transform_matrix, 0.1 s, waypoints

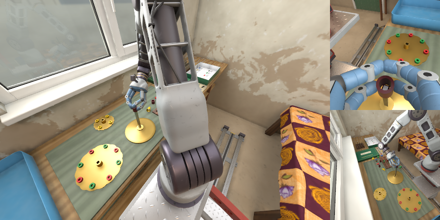R 633 -108 230, -29 77 -58, 94 35 -1, 0, tips 18 -7 141, 18 3 142, -18 17 146, -18 -17 146. Base. Head -53 45. Camera 252 125 623, 43 -56 -71, -80 -60 0
matrix: -0.194 0.938 -0.288 0.633 0.542 0.347 0.766 -0.108 0.818 -0.007 -0.575 0.230; gripper: 0.000; thumb: 0.018 -0.007 0.141; index: 0.018 0.003 0.142; middle: -0.018 0.017 0.146; ring: -0.018 -0.017 0.146
base: 0.000 0.000 0.000
head: -0.923 0.788

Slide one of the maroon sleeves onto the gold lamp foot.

matrix: -0.194 0.940 -0.282 0.633 0.537 0.342 0.771 -0.108 0.821 -0.002 -0.571 0.229; gripper: 0.006; thumb: 0.018 -0.013 0.144; index: 0.018 0.010 0.146; middle: -0.018 0.014 0.145; ring: -0.018 -0.014 0.145
